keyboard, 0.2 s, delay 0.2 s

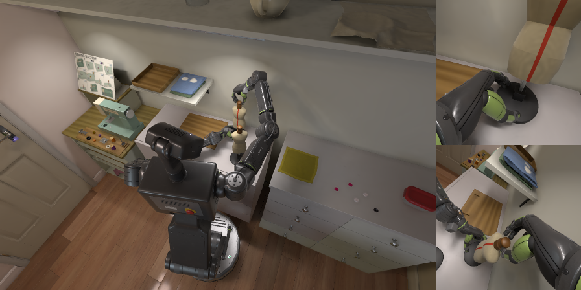R 71 828 950, 0 100 -1, -81 0 59, 29, tips 15 25 124, 24 69 126, 6 69 125, -10 40 66, -22 39 59. L 42 1120 942, 73 67 13, 9 9 -99, 66, tips 16 -6 124, 24 -87 125, 6 -87 126, -10 -40 66, -21 -39 60. Base. Camera 1147, -6 80 60, 100 7 0

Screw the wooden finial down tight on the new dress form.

R> w1 e10 x10 middle -1 0 0 L> x3
